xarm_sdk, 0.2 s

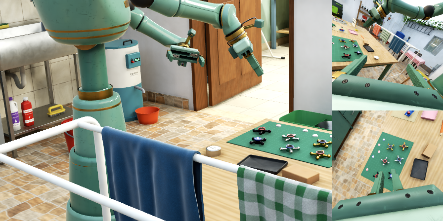R 581 -122 251, 51 0 -86, 1 -100 0, 21. L 320 155 231, 22 -97 -7, -94 -23 26, 110. Camera 552 -1871 677, -15 94 -30, 99 14 -6
right.set_servo_cartesian([581.4, -122.3, 251.3, 179.9, -30.6, 0.7])
right.set_gripper_position(162)
left.set_servo_cartesian([319.7, 155.0, 231.0, 105.3, -74.7, -2.1])
left.set_gripper_position(850)

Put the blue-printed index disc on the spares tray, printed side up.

right.set_servo_cartesian([580.5, -122.9, 232.9, 179.9, -30.5, 0.6])
left.set_servo_cartesian([319.1, 155.3, 213.6, 105.5, -74.7, -2.3])
